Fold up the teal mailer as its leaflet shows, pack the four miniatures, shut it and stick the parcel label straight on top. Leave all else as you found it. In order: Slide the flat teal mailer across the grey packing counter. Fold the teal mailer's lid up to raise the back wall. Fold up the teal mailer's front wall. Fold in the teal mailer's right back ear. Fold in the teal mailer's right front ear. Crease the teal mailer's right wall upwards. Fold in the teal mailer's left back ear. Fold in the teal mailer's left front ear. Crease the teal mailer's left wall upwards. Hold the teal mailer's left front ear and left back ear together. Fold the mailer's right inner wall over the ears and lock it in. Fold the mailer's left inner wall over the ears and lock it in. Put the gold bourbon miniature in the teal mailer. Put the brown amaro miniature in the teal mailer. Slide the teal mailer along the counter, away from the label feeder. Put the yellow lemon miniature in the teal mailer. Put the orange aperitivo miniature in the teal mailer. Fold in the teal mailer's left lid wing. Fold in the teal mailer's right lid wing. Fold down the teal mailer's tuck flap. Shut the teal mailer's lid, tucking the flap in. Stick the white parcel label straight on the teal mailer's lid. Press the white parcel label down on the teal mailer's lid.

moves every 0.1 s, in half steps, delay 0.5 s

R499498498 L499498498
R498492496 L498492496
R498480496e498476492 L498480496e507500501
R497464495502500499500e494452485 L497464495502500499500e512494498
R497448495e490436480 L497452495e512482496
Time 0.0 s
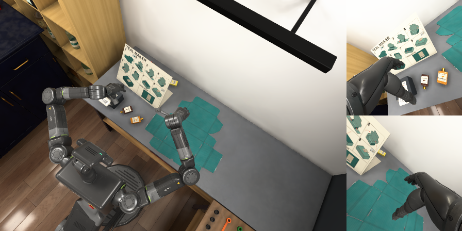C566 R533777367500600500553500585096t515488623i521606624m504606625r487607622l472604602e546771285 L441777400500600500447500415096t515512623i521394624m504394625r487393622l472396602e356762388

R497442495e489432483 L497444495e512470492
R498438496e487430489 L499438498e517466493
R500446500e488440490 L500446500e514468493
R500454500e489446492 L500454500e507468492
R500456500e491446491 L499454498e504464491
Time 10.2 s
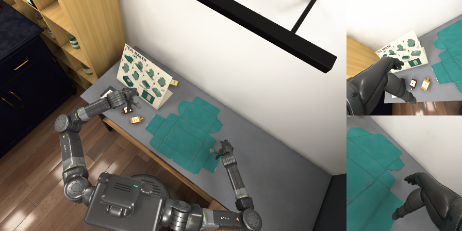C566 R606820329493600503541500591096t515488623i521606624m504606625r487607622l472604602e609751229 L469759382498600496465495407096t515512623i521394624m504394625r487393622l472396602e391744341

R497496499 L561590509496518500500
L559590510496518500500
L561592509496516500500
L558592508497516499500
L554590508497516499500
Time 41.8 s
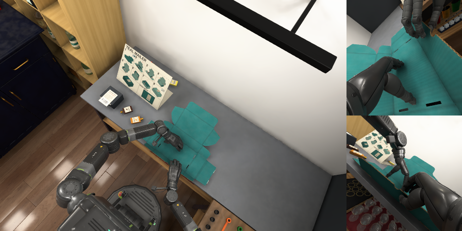C566 R527824307502582557522444580013t516535622i521560623m504566624r488567621l473569609e564787195 L529836341502600500412502548096t515512623i521394624m502393626r487393622l472398604e438776328

R538510530497508508500t498513499 Lm504505501
R533514525498506505500t497514498 Lt500503499m504506501
R528514519t496514498 Lm504507501
R521512514500504500500t496513498 Lm504508502
Rt496512498 Lm503508502
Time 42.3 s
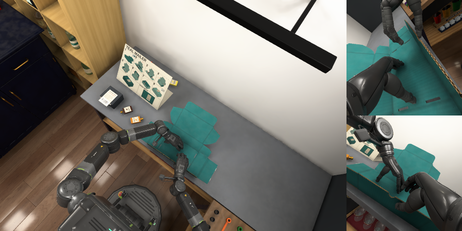C566 R537822317492587549539458582041t517512625i521568625m504569625r488570621l473571609e567781203 L530838341502600500412502547096t515511623i521394624m502389625r487393622l472398604e438777328

R506504503t496511498 Lt501500499m503509502
Rt497510498 Lt501500500m503509502
R503502501500500500500 Lt501499500m503510502
R500498500496498500500 Lt501497501
R494494497494496501500t499505499 Lm501510503
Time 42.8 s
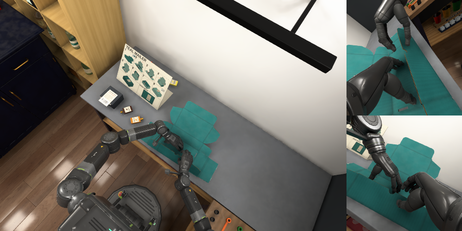C566 R543824321490587548544461581032t516522625i521568625m504569625r488570621l473571609e567781206 L530838341502600500412502547096t515513623i521394624m504390624r487393622l472398604e438777328

R481486485495494498500 Lt501496501
R465482471495492496500t500503499
R453486466495488491500t501501500 Lt501496501m500508502
R450492465496488488500t501499500 Lt500498500
R455502469497488486500t502498501e503496494 Lm499507501
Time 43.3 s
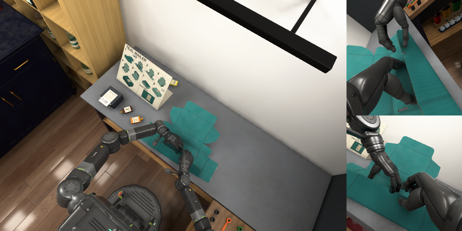C566 R543825321489588547544462581025t514528624i521568625m504569625r488570621l473571609e567780206 L530838341502600500412502547096t515512622i521394624m505392624r487393622l472398603e438777328

R461508473495488487500t502498501e503496496
R470510477495488487500t502498501e502498499 Lm499505502
R476510479495490487500t501498500 Lt500498501m499504502
R480512483498492488500t500498500 Lm499503502
R482512487497492490500t500498500 Lm499502501
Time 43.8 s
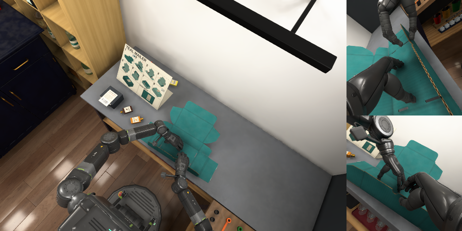C566 R535821315491590542535463586024t513530623i521568625m504569625r488570621l473571609e569778204 L530837341503600500412503548096t516509623i521394624m506395626r487393622l472398603e438777328

R489508492
R495502496499498498500 Lt501499500m499501501
hold
Lm498500501
hold
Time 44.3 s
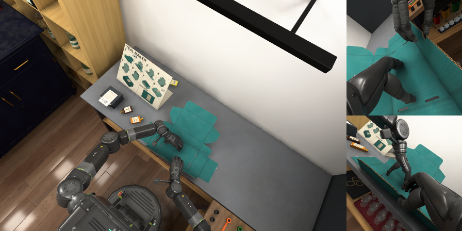C566 R528824309498592539523463590027t515526624i521568625m504569625r488570621l473571609e569778204 L529837341503600500412503548096t515509623i521394624m505397626r487393622l472397603e438777328

Lm498499501
hold
Lm498498501
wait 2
Lm498497501
Lm498497500
hold
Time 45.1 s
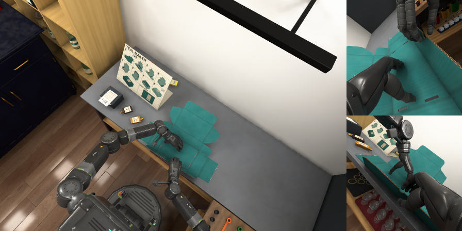C566 R526825308499592538520463591028t515525624i521568625m504569625r488570621l473571609e569779203 L529837341503600500413502548096t515508623i521394624m504395626r487393622l472397603e438777328

Lm498497500
Lm498497500
Lm498496500
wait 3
Lm498496500
hold
Lt502501500m498495500
hold
hold
Lm499496500
hold
hold
Lm500498501
hold
Lm500499501
hold
hold
Lt501500499m500500501
Lm500501500
Lt500500499
Lt503499501
Lt502499501
Lt501498501
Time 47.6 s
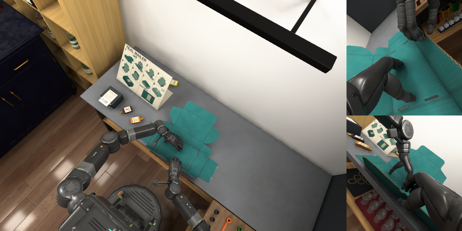C566 R527825308499592538520463591028t515525624i521568625m504569625r488570621l473571609e569779203 L529837341502600500412502548096t516508624i521394624m504392625r487393622l472397603e438777328

Lm500502501
hold
Lt500499500
hold
Lm500503502
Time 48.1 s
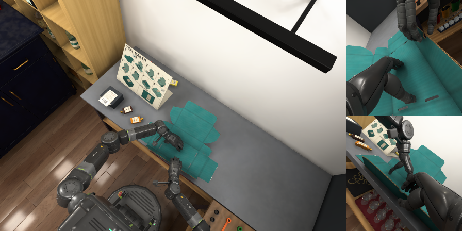C566 R527825308499592538520463591028t515525624i521568625m504569625r488570621l473571609e569779203 L529837341502600500412502548096t516508623i521394624m504392625r487393622l472397603e438777328

Lm501503502
hold
hold
Lm501504502
Lm500504501
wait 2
Lt499498501
hold
Lm501504502
R496500500 L490514498 B501499500
R493500499 L487514498m501505502 B502498500
R487500498 L482514496t500499500 B504496500
R483498498 L477514494m501505501 B506495500
R478498496 L471514492t500499499e478500509 B508493500
R475498495 L469514492m501506501 B510492500
